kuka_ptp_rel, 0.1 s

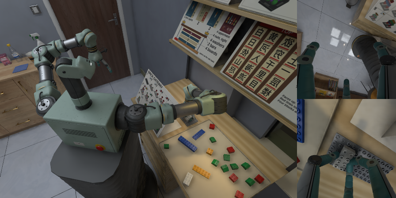R joints 89 70 -118 101 -119 78 153, 403 -457 24, -6 -4 -100, 79 60 -7, 22, tips 0 -28 146, 6 13 140, -6 13 141. L joints 112 37 -93 99 -112 120 -68, 483 181 336, 0 0 -100, 0 -100 0, 142, tips 0 82 147, 71 -41 147, -71 -41 147. Torso joints 368. Base. Camera -359 -390 944, 69 20 -70, 20 -98 -8

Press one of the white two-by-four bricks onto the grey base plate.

R: GRIP(16.4)
R: SET_thumb({thumb_x 0.0, thumb_y -14.4, thumb_z 5.0})
R: SET_index({index_x 14.5, index_y 8.6, index_z 6.5})
R: SET_middle({middle_x -14.5, middle_y 8.6, middle_z 6.5})
